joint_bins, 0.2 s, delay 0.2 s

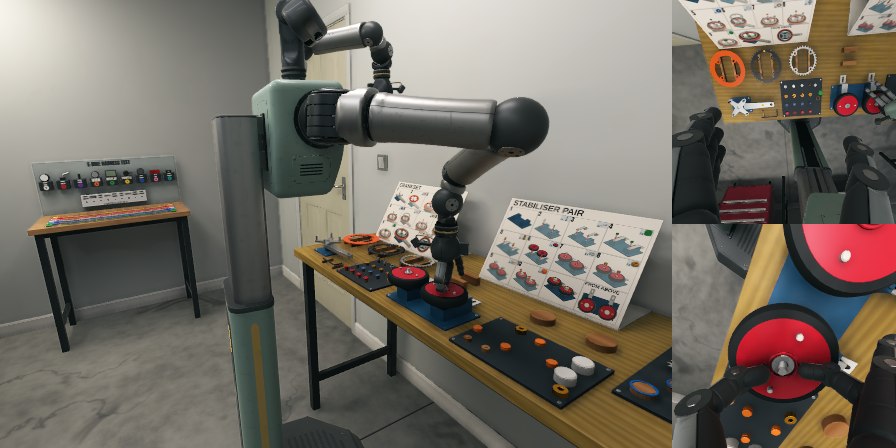R joints 85 51 -113 125 -70 -18 123, 377 -235 83, 0 -1 -100, 78 63 0, 27, tips 0 -23 129, 23 99 132, 0 21 131, -23 101 130. L joints -20 146 51 110 -82 54 -120, 431 224 529, 0 0 -100, 0 -100 0, 126, tips 0 76 145, 23 -74 147, 0 -74 147, -23 -74 147. Torso joints 870. Base. Camera -208 -980 495, 34 91 -24, 93 -36 -3

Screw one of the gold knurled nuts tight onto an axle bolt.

133 130 130 134 125 130 132 54 128 128 128 128 129 127 128 128 128 128 128 128 128 128 128 129 128 127 129 255 128 128 128 128 128 128 128 128 128 128 128 128 129 128 128 128
